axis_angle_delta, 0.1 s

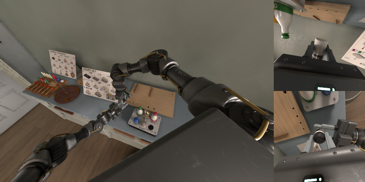R 551 -127 191, 0 -1 -100, -64 77 -1, 36. L 555 -137 144, 35 -93 -14, 93 35 -1, 34. Base. Camera 120 -35 816, 58 -29 -76, -45 -89 0

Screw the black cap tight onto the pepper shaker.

right position: 0.0 0.1 0.0; rotation: 0.00 0.00 -1.00 27.2; gripper: 0.0
left position: -0.1 -0.1 0.0; rotation: 0.51 -0.85 -0.12 0.5; gripper: 0.0
base: 0.0 0.0 0.0
